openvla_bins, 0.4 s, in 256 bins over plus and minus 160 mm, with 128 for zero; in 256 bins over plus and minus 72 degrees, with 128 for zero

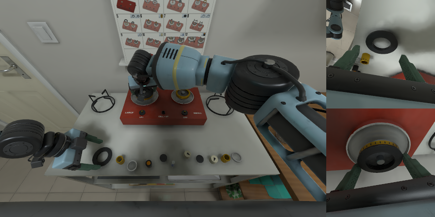R -97 -90 562, -12 25 96, -97 18 -16, 95. L -254 175 430, 42 49 76, -25 -74 62, 90. Base. Head 0 50. Camera 485, 0 -64 -76

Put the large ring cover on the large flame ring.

128 128 128 128 129 127 255 128 131 132 128 128 128 209 128 128 128 128 128
